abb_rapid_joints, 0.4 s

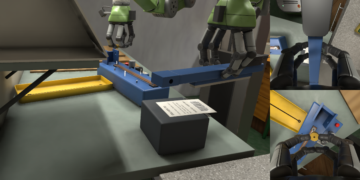R joints -21 3 60 53 113 158 -80, 512 -26 130, -2 2 -100, -84 -55 1, 16, tips 18 -17 131, 18 15 131, -18 7 127, -18 -6 127. L joints 26 -7 82 39 118 151 1, 483 396 160, 0 0 -100, 1 100 0, 29, tips 18 22 146, 18 -23 146, -18 -23 146, -18 22 146. Torso joints 821. Base. Camera 926 732 292, -50 -79 -35, -85 52 5
T_ROB_R: MoveAbsJ [-20.8,2.7,59.7,53.2,113.3,157.6,-80.1], vmax, fine, tool0;
T_ROB_R: g_MoveTo 16.0;
T_ROB_R: Set_thumb [18.4,-17.1,130.9];
T_ROB_R: Set_index [18.4,14.9,130.5];
T_ROB_R: Set_middle [-18.4,6.7,126.9];
T_ROB_R: Set_ring [-18.4,-6.5,126.8];
T_ROB_L: MoveAbsJ [26.3,-6.9,81.9,39.0,117.6,150.8,0.9], vmax, fine, tool0;
T_ROB_L: g_MoveTo 28.9;
T_ROB_L: Set_thumb [18.2,22.3,145.8];
T_ROB_L: Set_index [18.4,-22.5,145.6];
T_ROB_L: Set_middle [-18.4,-22.6,145.6];
T_ROB_L: Set_ring [-18.4,22.2,145.9];
Set_torso [821.0];
Set_base [0.0,0.0,0.0];

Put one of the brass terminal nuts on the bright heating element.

T_ROB_R: MoveAbsJ [-21.1,3.6,54.8,56.8,116.7,154.4,-77.2], vmax, fine, tool0;
T_ROB_R: g_MoveTo 1.2;
T_ROB_R: Set_thumb [18.4,-9.4,127.3];
T_ROB_R: Set_index [18.4,3.4,124.9];
T_ROB_R: Set_middle [-18.4,5.1,125.2];
T_ROB_R: Set_ring [-18.4,-4.9,125.1];
T_ROB_L: MoveAbsJ [26.3,-6.9,82.2,38.8,117.5,151.0,0.7], vmax, fine, tool0;
T_ROB_L: g_MoveTo 14.2;
T_ROB_L: Set_thumb [18.1,-10.8,128.8];
T_ROB_L: Set_index [19.4,23.4,117.6];
T_ROB_L: Set_middle [-17.4,23.5,117.6];
T_ROB_L: Set_ring [-17.4,-23.8,117.8];
Set_base [0.1,0.0,0.0];
